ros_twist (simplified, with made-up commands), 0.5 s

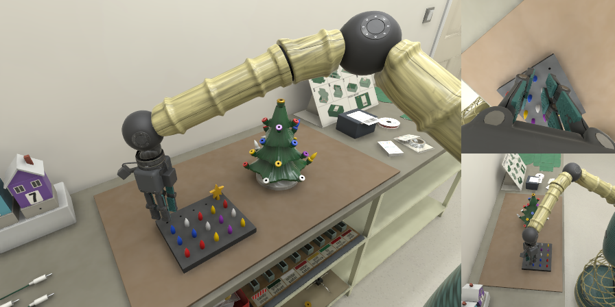R 677 311 968, -1 0 -100, 72 -70 0, 25. Base. Camera 126 377 1466, 76 -37 -54, -47 -88 -5

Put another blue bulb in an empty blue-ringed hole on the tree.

twist: {linear: {x: -0.003, y: 0.005, z: -0.003}, angular: {x: 0.00, y: 0.00, z: 0.00}}
gripper: {position: 0.025}
cmd_vel: {linear: {x: 0.000, y: 0.000}, angular: {z: 0.000}}
